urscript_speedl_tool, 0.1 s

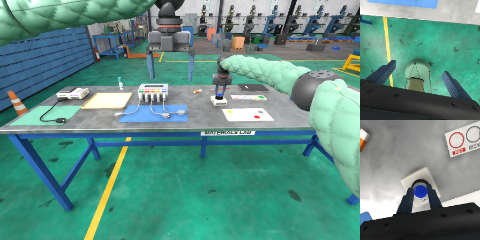R 257 399 936, 3 98 20, 99 -1 -13, 31. L -28 149 487, 0 100 0, 99 0 -13, 110. Camera 471, 0 54 84, 100 0 0

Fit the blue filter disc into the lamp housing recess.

speedl(in_tool([-0.004, 0.006, -0.004, 0.03, 0.00, 0.01]), a=5) # right
rq_move(148) # right
speedl(in_tool([0.000, 0.000, 0.000, 0.00, 0.00, 0.00]), a=5) # left
rq_move(0) # left
